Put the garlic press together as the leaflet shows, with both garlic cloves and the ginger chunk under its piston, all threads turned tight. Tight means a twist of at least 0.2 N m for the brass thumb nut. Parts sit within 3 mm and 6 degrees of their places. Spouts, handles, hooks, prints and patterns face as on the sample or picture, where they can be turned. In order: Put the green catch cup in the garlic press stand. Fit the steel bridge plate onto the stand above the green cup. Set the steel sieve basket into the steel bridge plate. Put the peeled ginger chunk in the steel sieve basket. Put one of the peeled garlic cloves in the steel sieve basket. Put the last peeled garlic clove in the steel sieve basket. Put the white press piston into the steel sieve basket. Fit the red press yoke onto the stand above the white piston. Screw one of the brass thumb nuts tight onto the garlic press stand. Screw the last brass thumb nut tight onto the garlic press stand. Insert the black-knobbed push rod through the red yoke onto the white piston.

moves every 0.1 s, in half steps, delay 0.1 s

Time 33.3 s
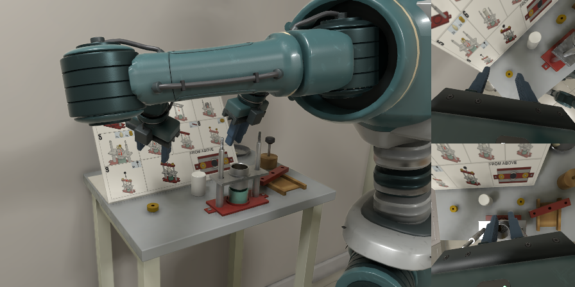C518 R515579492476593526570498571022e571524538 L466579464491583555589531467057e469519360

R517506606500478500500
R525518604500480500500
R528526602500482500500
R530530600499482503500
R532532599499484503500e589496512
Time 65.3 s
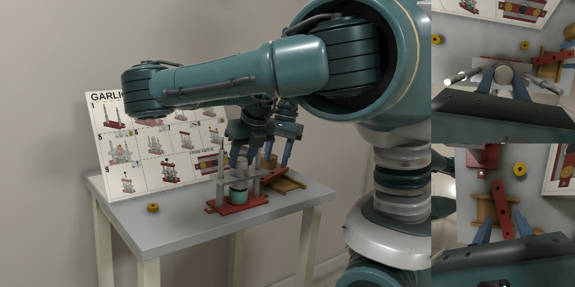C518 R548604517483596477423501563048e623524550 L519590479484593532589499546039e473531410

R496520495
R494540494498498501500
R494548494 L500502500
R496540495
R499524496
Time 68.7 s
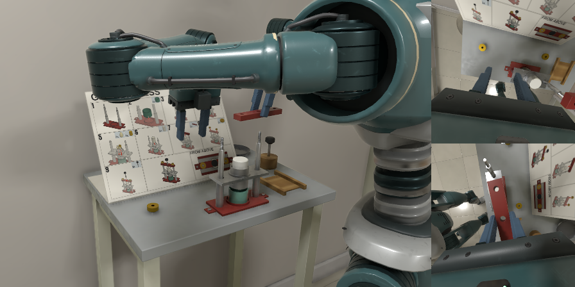C518 R529560491479596482439502580028e597510550 L485571470493599514584498554049e466520390

R450510435501510502500 L415566485490494497500
R473528465499508503500 L432582487490494497500
R495536491e490514495 L455594492490496497500
R503522503 L479602494492496496500
L495596498492496496500
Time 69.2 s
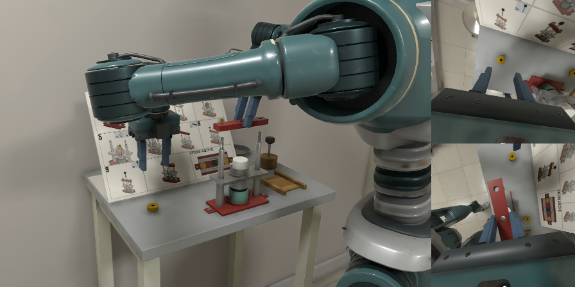C518 R519565478477596483446502584028e579511544 L465590466498600505582499558049e467527388

L501578497
L502550499497498499500
L502522499
hold
hold
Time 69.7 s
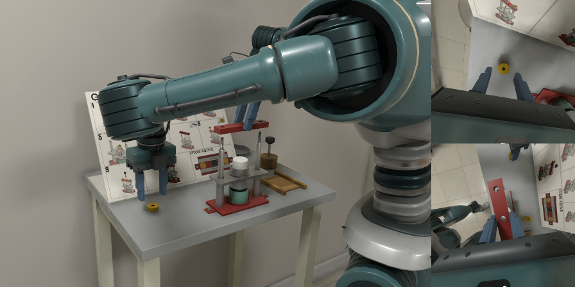C518 R519566478477596483446502584028e580511544 L465608465500600501580499560049e469535392

hold
L500500500
R500498500
R500504500
R501512502
R503514501
R500510500
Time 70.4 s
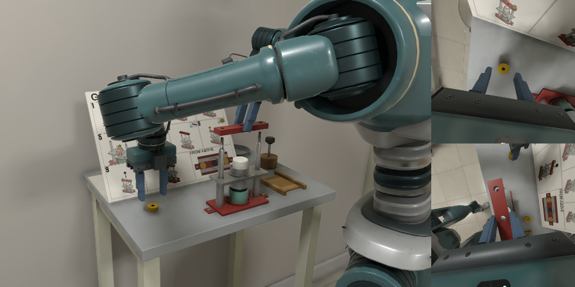C518 R519567478477596483446502584028e580512544 L465608466500600501580499560049e469535392

R499506498
R500506500
R502512499
R502518499
R500520500
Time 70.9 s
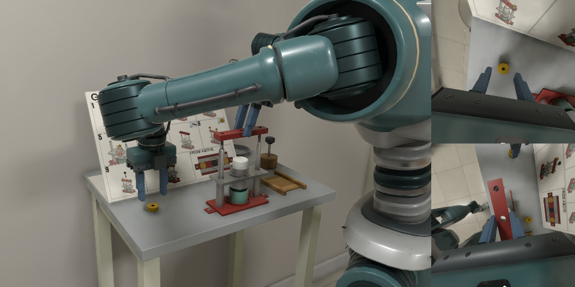C518 R519570478477596483446502584028e580514544 L465608466500600501580499560049e469535392

R500522500
R500518500
R502512499
R500506500
hold
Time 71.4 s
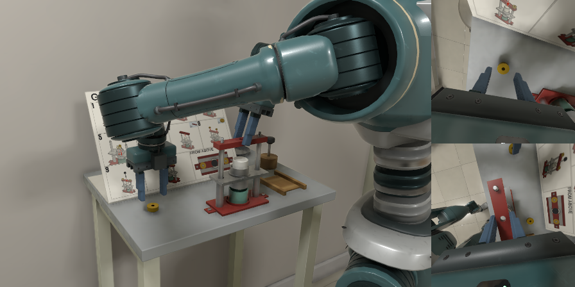C518 R519576478477596483446502584028e580517544 L465608466500600501580499560049e469535392

hold
R500496500498500501521
R500498500500500500500
hold
R502498499
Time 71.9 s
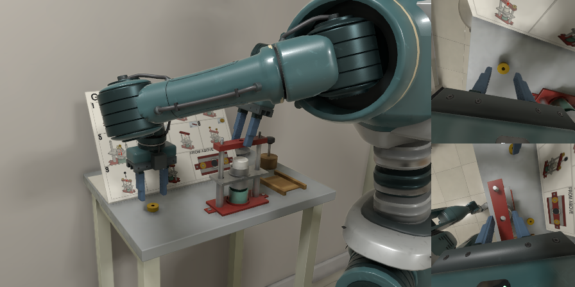C518 R519576478477596482446503584043e580517544 L465608466500600501580499560049e469535392

R503482501
R504464507
R505450528502502495500
R507446552503504490500
R504458579505506490500
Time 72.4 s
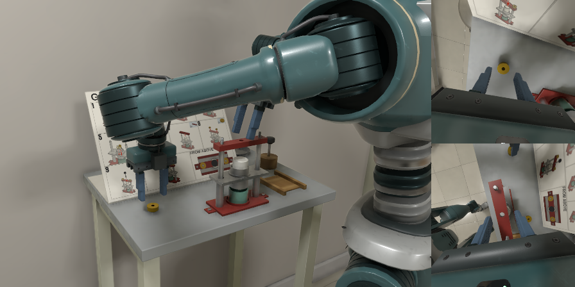C518 R520570480478596484446502584049e581513545 L465608466500600501580499560049e469535392

R503482596505506490500
R503516596507506489500
R503550583506506487500e524512509
R503580558506508487500e503520501
R501596535507508489500e490530497
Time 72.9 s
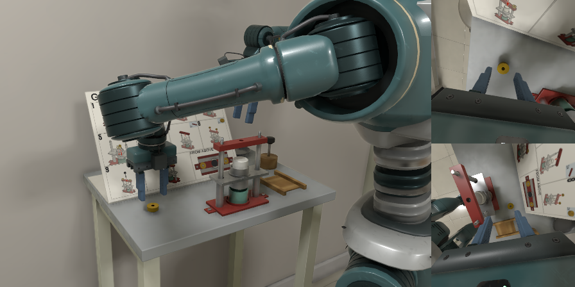C518 R521569502487599489451503587049e590511548 L465607466500600501580499560049e469534392

R503606516507506489500e480544492 Le500498500
R502604506507506489500
R503602501508506491500
R502598499508506491500
R502576499506504494500
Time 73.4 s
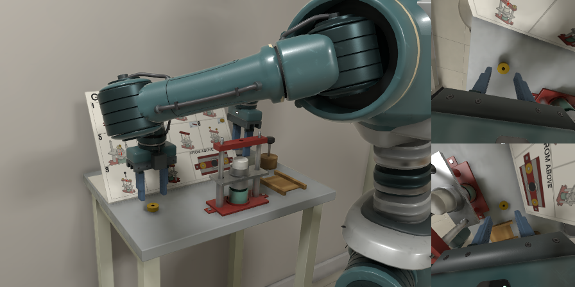C518 R521595507497600495457503590049e585522546 L465608465500600501580499560049e469534392

R503552501503502497500
R503526501502502499500
R500508500
hold
hold
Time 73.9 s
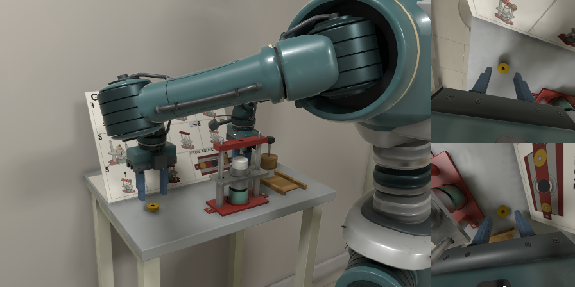C518 R522608507500600498459502591049e582528544 L465608466500600501580499560049e469534392

R500500500
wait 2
R500522500
R500542500
R500548500
R500540500
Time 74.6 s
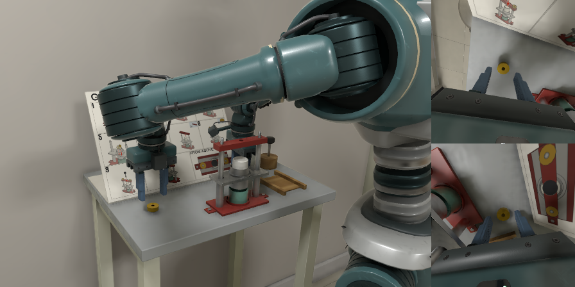C518 R522612507500600498459502591049e582530543 L465608466500600501580499560049e469534392

R500524500
hold
hold
hold
R500498500498500501460
R500500500498500501460
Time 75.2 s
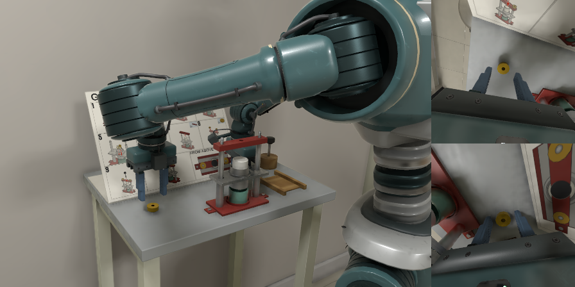C518 R522617507500600498459502591049e581533542 L465608466500600501580499560049e469534392

R500500500500500500460
R500500500500500500466
hold
hold
R500486500500498500500
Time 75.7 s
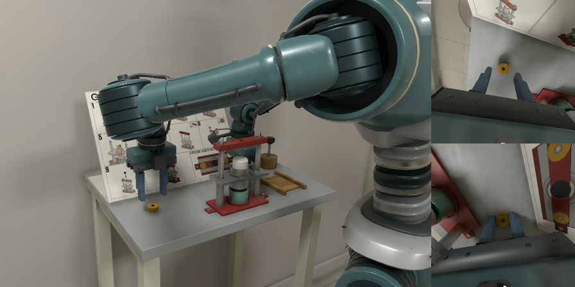C518 R522617507500600497459502591028e582533542 L465608466500600501580499560049e469534392

R500464500502492499500
R500436500502480499500
R500410500500466500500e505444515
R501394497499458498500
R504390492499454498500
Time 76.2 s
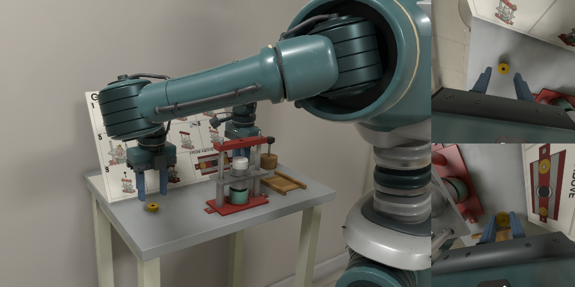C518 R522602507500600498443501582028e582526544 L465608466500600501580499560049e469535392

R507390489500454500500
R507390485500454500500
R512394473499454498500
R519402456499454498500
R527424438500456500500
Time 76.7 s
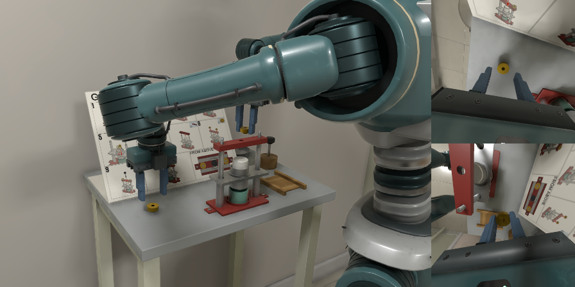C518 R524574502500600498414501552028e584511546 L465608466500600501580499560049e469535392

R534450421500456500500
R532482426499464498500
R521508451499476498500e480494492
R509518478499486498500e490500497
R504512492
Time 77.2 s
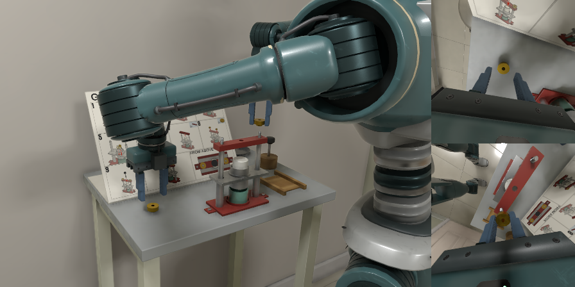C518 R531566487501600498403501523028e580505544 L465608465500600501580499560049e469535392

hold
R500500500
hold
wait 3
R500504500
R500510500499500503500
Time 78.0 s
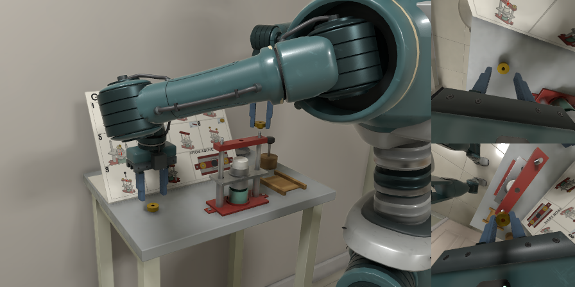C518 R531567486501600498402502521028e579506544 L465608466500600501580499560049e469535392

R500512500
R500512500
R500510500
R500512500
R500512500
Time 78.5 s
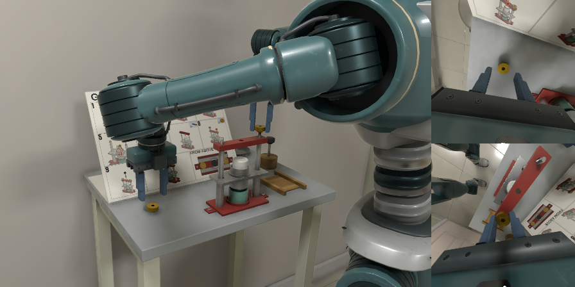C518 R532570486500600497402501521028e579507544 L465608466500600501580499560049e469535392

R500510500
R500506500
hold
R498500501500500500500
hold
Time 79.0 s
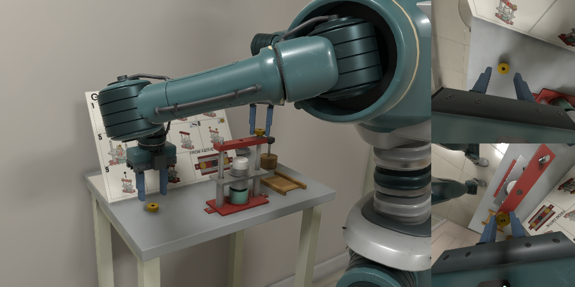C518 R532572486500600497402501521028e579509544 L465608466500600501580499560049e469535392

hold
R498500501500546500500
R498500501500592500500
R498500501500614500500
R498500501499616498500e497498499
R499500503499616498500
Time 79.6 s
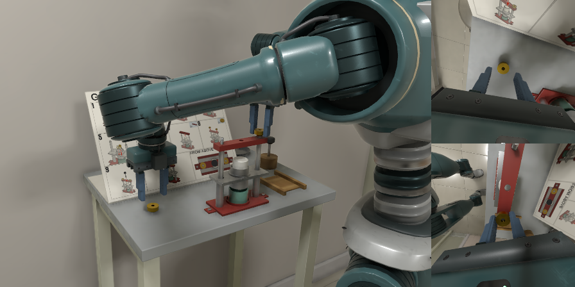C518 R532572486500600498425502567028e579509544 L465608466500600501580499560049e469535392

R499500503499616498500
R499500503499616498500e500498500
R499500503497616499500
R499500503497616499500
R499500503497616499500
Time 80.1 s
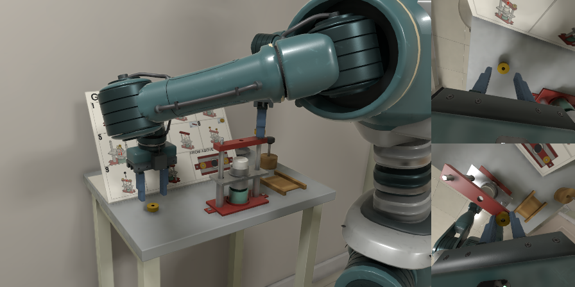C518 R532572486500600498519502598028e579509544 L465608465500600501580499560049e469534392

R497500503498616501500e503498501
R497500503498618501500
R499500503498618501500
R499500504498616501500e505498502
R499500504498616501500
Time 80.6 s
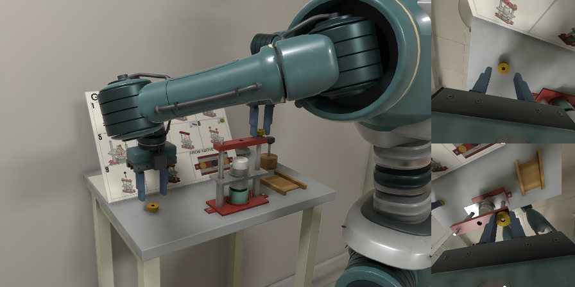C518 R532572486501600498594500534028e578509544 L465608465500600501580499560049e469534392

R499500504498608501500
R499500504498570501500
R499500504500530500500
hold
hold
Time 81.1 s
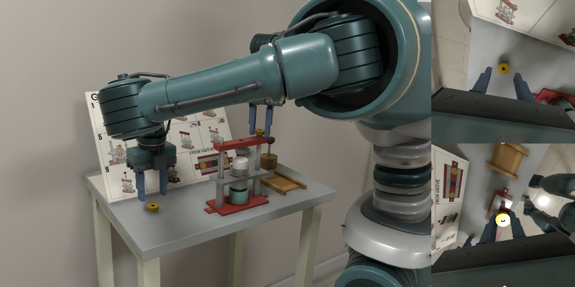C518 R531572486501600497593498463028e579509544 L465608465500600501580499560049e469534392

R500500500500500500500
hold
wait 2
R501500502500500500511
hold
R500500500
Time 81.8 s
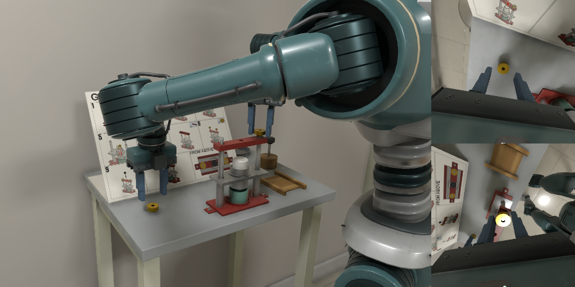C518 R531572486501600497593498463038e579509544 L465608466500600501580499560049e469534392

hold
R500500500500496500500
R500500500501462502500
R499500503501420502500
R501500502500394500500
R501500502500388500500
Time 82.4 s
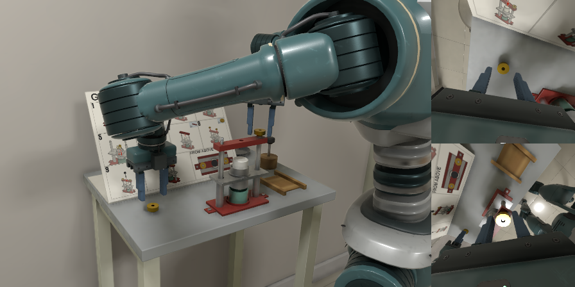C518 R531572486500600498599499490039e579509544 L465608466500600501580499560049e469534392

R500500500500386500500
R500500500500386500500e500494500
R500500500500386500500
R500500500501386502500
R500500500501386502500
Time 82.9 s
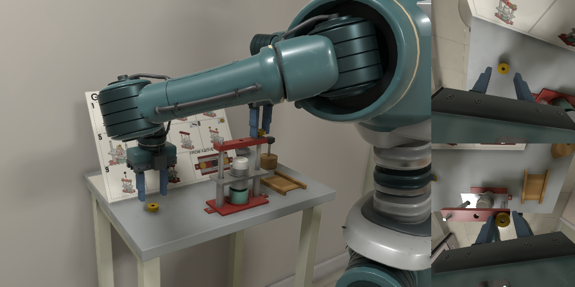C518 R532572486501600497561501579039e579509544 L465608466500600501580499560049e469535392

R500500500500386500500
R498500501500386500500e497496499
R500500500500386500500
R500502500501386502500
R502502499500386500500
